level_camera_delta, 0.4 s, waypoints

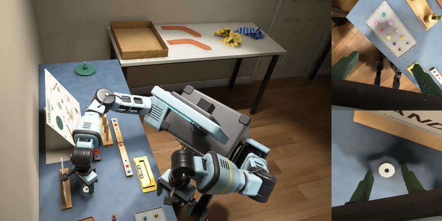R -223 1122 731, 1 100 1, -75 0 66, 56. L 129 882 535, 0 100 0, -79 0 61, 110. Base. Camera 1147, 8 65 75, 99 -12 0

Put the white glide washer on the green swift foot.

R500511500499499500500 L500500500 B499500500
